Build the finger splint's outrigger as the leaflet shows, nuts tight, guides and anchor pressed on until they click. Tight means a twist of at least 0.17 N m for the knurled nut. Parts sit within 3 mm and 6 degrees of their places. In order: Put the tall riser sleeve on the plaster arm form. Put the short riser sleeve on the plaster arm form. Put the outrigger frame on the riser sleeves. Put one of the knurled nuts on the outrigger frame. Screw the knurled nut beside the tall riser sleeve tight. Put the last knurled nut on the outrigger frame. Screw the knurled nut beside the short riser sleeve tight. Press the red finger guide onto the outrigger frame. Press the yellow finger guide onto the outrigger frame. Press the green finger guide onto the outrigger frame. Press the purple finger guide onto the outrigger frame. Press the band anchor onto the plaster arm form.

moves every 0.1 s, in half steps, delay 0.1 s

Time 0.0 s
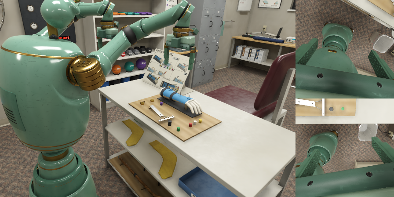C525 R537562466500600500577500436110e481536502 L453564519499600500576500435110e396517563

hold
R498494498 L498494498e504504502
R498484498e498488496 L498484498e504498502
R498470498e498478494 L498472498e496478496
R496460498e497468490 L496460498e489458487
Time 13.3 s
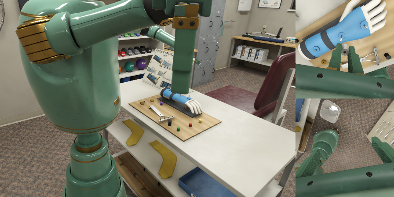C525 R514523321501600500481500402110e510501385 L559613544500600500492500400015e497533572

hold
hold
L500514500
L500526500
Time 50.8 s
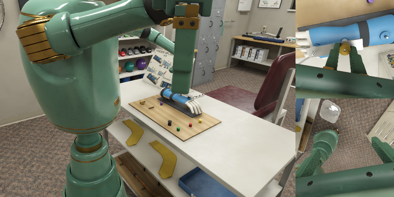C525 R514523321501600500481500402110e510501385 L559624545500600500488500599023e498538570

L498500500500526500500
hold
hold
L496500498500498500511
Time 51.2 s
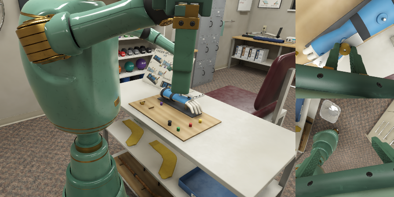C525 R514523321501600500481500402110e510501385 L559624545500600500520500598023e498539570

L496500498500488500500
L498498500500448500500e506490498
L500498502500404500500
L502498500500384498500
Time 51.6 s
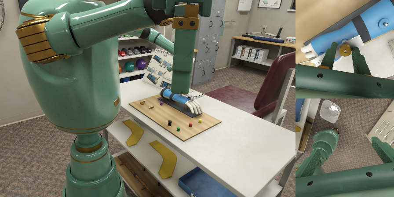C525 R514523321501600500481500402110e510501385 L559624545500600500503500600034e498538570

L500500500500382498500
L500498500500382500500
L498498500500382500500
L500498500500382498500
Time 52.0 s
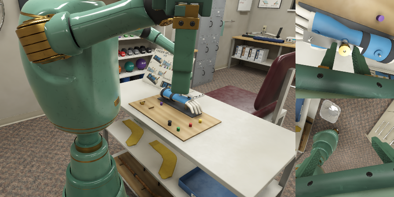C525 R514523321501600500481500402110e510501385 L559624545500600500425500566034e498537570

L500500500500382498500
L498500500500382500500
L498500500500382500500
L500498500500380498500e502492500
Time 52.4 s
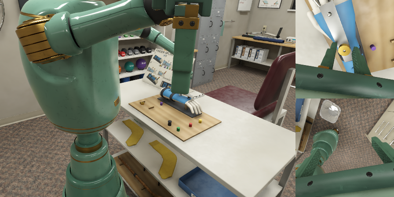C525 R514523321501600500481500402110e510501385 L559624545500600500401500483034e498537570

L500498500498380498500
L498498500498382500500
L498500500500382500500
L500500500500382500500
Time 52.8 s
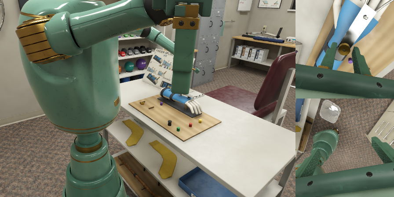C525 R514523321501600500481500402110e510501385 L559624545500600500452500413034e499536570

L500500500500382498500
L500498500500382498500
L498498500498382498500e506494498
L498500500498382500500
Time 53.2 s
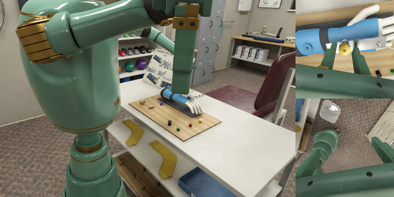C525 R514523321501600500481500402110e510501385 L559624545500600500537500407034e499536570

L500500500500380500500
L500498498500380498500
L500498500500390498480
L498498500500432500500
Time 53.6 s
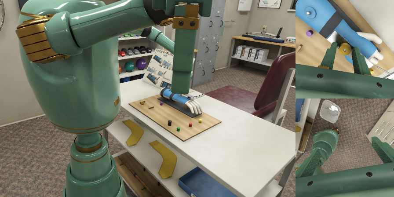C525 R514523321501600500481500402110e510501385 L559624545500600500596500472034e499536570

L498500500500486500500
L498500500500548500500
L498500500500596500500
L498500500500616502500e500498500
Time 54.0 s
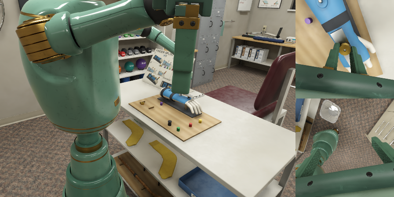C525 R514523321501600500481500402110e510501385 L559624545500600500599500486023e499536570

L498500500500618502500
L498500500500618502500
L498500500502618502500
L498500500502618502500
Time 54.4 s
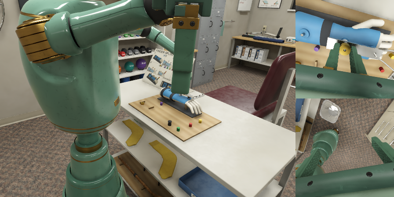C525 R514523321501600500481500402110e510501385 L559624545501600500552499415023e499536570

L498500498502620502500
L498498498502620502500
L498498498502618502500e504498498
L498498498500618502500
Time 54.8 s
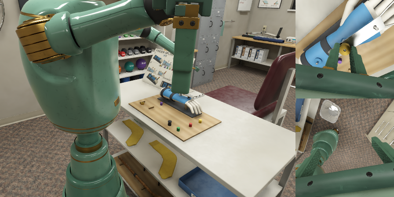C525 R514523321501600500481500402110e510501385 L559624545500600500466500406023e498537570

L498498498500620502500
L498498498500620500500
L498498496500618500500
L498498496500618502500
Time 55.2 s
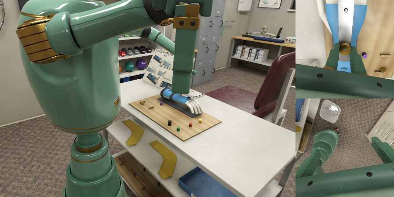C525 R514523321501600500481500402110e510501385 L559624545500600500405500468023e498537570

L498498496500618502500
L498498496500620502500
L496498498500620502500e504498498
L496498498500618502500
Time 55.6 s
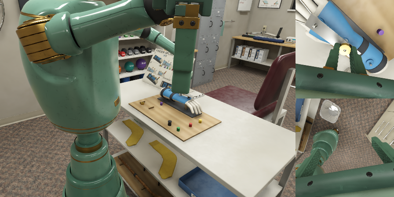C525 R514523321501600500481500402110e510501385 L559624545500600500415500553023e498538570

L496498498500618502500
L496498498502618502500
L496498498502610502500
L496498498500570502500
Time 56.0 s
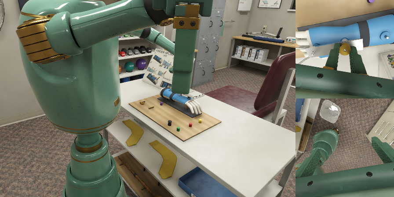C525 R514523321501600500481500402110e510501385 L559624545500600500498500600023e498538570

L496498498500526500500
hold
hold
L498498500500500500500
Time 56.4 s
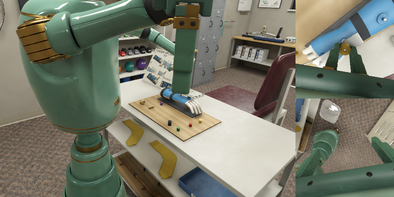C525 R514523321501600500481500402110e510501385 L559624545500600500519500598023e498538570

hold
hold
hold
L498498500500500500500
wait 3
L498498500500500500512
L498498500500498500500
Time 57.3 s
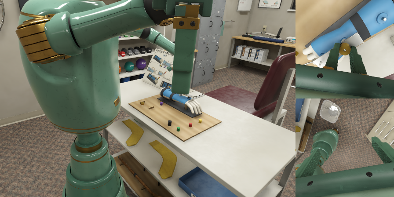C525 R514523321501600500481500402110e510501385 L559624545500600500520500598024e498538570

L496498498500488500500
L498500498500446500500
L500500500500404500500
L500500500500386500500
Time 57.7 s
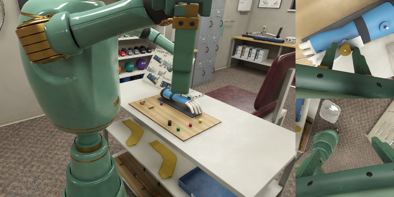C525 R514523321501600500481500402110e510501385 L559624545500600500492500600035e498538570

L500498500500382500500
L498498500500382498500
L498498500500382498500
L498500500500382500500
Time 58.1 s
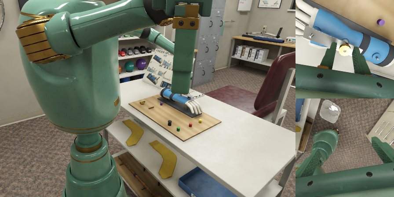C525 R514523321501600500481500402110e510501385 L559624545500600500412500548035e498538570

L500500500500380500500e504492498
L500500500500380498500
L500498500500382498500
L498498500498382498500
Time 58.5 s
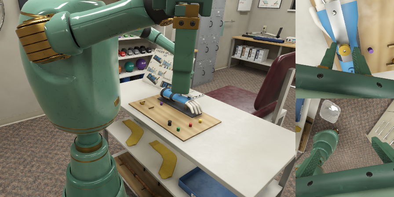C525 R514523321501600500481500402110e510501385 L559624545500600500404500472035e499537570

L500498500498382498500
L500500500500382500500
L500500500500382500500
L500498500500382500500
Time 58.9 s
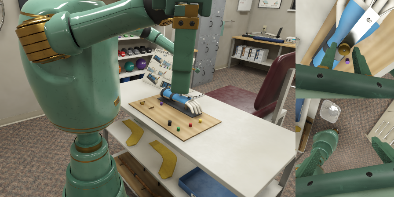C525 R514523321501600500481500402110e510501385 L559624545500600500461500408035e498537570

L498498500500382498500e504490500
L498500500500382498500
L500498500498380498500
L500498500498380500500
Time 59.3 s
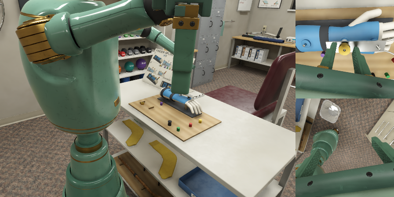C525 R514523321501600500481500402110e510501385 L559624545500600500547500412035e499536570

L498500500500382500500
L498500500500382498500
L498500500500390498479
L500498500500432500500
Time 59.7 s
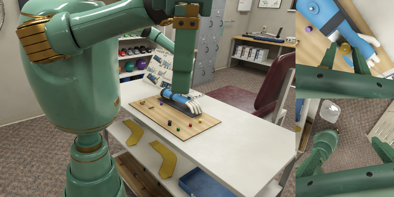C525 R514523321501600500481500402110e510501385 L559624545500600500598500481035e499536570

L500498500500486500500
L498498498500548500500
L498498500500594500500
L498498500500614500500e502494500
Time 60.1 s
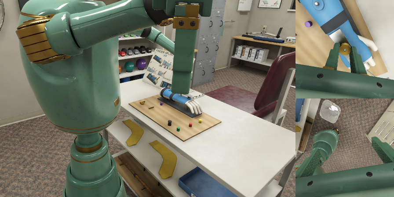C525 R514523321501600500481500402110e510501385 L559624545500600500597500476023e499536570

L498498500500620502500
L500498500500620502500
L500498498500618502500
L500498498502618502500
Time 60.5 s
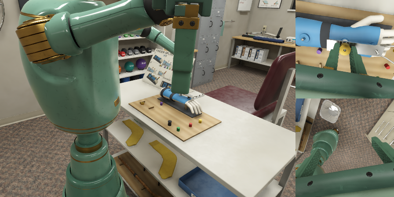C525 R514523321501600500481500402110e510501385 L559624545500600500542500409023e499536570

L500498498502618502500
L500498498500618500500
L500498498500620500500
L500498498500620500500
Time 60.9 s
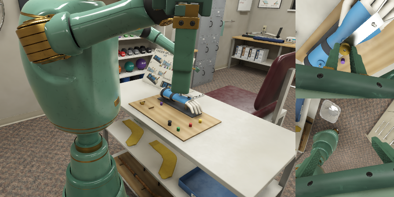C525 R514523321501600500481500402110e510501385 L559624545500600500446500416023e498537570

L500498496500618502500
L500498496502618502500
L498498496500620500500e504500498
L498498496500620500500
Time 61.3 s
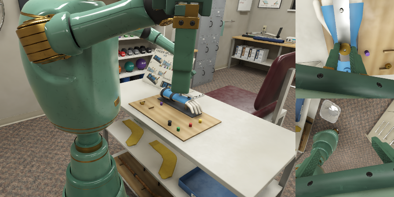C525 R514523321501600500481500402110e510501385 L559624545500600500402500478023e498538570

L498498496500618502500
L498498496500618502500
L498498496500618502500
L498498496500620502500
